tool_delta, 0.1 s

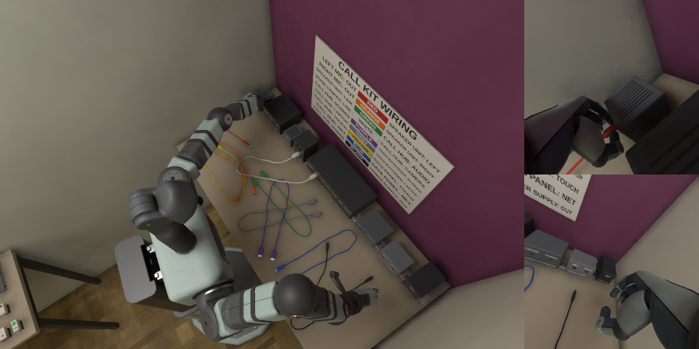R 216 1204 121, -1 98 22, 100 -1 6, 11, tips 14 23 90, 15 56 91, 6 37 62, -8 34 55. L -153 1371 1003, 18 98 12, 55 0 -84, 5, tips 11 -27 89, 15 -52 93, 5 -38 52, -9 -36 47. Base. Camera 1411, -8 91 42, 100 9 0

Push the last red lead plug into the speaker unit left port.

R500501500500500500499t500500500i500500500m500500500r500500500 L498500491500499500505t502504501i500496498m500501505r500501504 B500500500
